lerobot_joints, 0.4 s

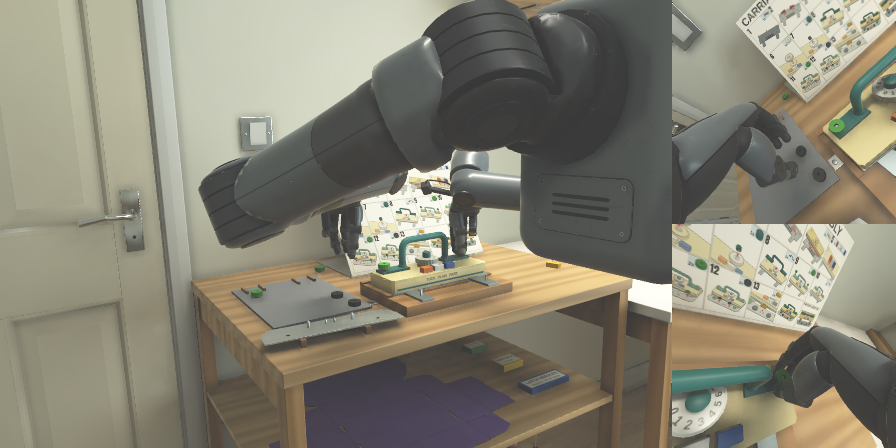R joints 34 39 -40 97 15 -92 81, 638 -240 76, 0 0 -100, 78 -63 0, 16, tips 14 29 123, 25 61 125, 6 63 124, -14 43 56. L joints 54 42 -59 102 35 -73 61, 636 54 119, 1 0 -100, -99 14 0, 31, tips 17 -23 123, 26 -71 125, 6 -71 125, -13 -40 66. Torso joints 677. Base. Camera -252 546 356, 87 -46 -18, -47 -88 -4
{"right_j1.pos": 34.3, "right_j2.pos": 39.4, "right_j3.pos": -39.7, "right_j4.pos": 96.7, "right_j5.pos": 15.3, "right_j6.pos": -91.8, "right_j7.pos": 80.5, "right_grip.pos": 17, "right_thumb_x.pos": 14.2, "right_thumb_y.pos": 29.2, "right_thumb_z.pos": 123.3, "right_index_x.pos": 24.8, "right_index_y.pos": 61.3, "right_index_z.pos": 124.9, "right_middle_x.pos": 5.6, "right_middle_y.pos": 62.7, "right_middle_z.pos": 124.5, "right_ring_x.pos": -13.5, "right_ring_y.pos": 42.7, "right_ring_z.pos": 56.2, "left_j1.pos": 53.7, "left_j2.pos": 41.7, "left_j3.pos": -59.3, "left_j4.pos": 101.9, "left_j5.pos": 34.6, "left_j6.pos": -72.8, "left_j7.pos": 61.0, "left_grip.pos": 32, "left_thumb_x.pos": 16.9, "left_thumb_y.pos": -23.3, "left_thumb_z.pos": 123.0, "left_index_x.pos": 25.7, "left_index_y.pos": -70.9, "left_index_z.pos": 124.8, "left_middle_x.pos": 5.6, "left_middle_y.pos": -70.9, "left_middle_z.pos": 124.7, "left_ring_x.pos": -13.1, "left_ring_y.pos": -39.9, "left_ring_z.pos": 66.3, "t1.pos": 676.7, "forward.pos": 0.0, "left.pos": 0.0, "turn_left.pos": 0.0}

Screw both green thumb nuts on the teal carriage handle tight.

{"right_j1.pos": 34.4, "right_j2.pos": 39.3, "right_j3.pos": -39.9, "right_j4.pos": 96.7, "right_j5.pos": 15.2, "right_j6.pos": -92.1, "right_j7.pos": 80.6, "right_grip.pos": 18, "right_thumb_x.pos": 14.2, "right_thumb_y.pos": 28.3, "right_thumb_z.pos": 123.3, "right_index_x.pos": 24.8, "right_index_y.pos": 62.6, "right_index_z.pos": 125.1, "right_middle_x.pos": 5.6, "right_middle_y.pos": 63.8, "right_middle_z.pos": 124.6, "right_ring_x.pos": -13.4, "right_ring_y.pos": 42.7, "right_ring_z.pos": 56.1, "left_j1.pos": 53.7, "left_j2.pos": 41.7, "left_j3.pos": -59.3, "left_j4.pos": 102.0, "left_j5.pos": 34.6, "left_j6.pos": -72.9, "left_j7.pos": 61.1, "left_grip.pos": 33, "left_thumb_x.pos": 16.8, "left_thumb_y.pos": -23.4, "left_thumb_z.pos": 123.0, "left_index_x.pos": 25.7, "left_index_y.pos": -70.8, "left_index_z.pos": 124.2, "left_middle_x.pos": 5.6, "left_middle_y.pos": -70.8, "left_middle_z.pos": 124.8, "left_ring_x.pos": -13.3, "left_ring_y.pos": -40.2, "left_ring_z.pos": 65.9, "t1.pos": 676.7, "forward.pos": 0.0, "left.pos": 0.0, "turn_left.pos": 0.0}
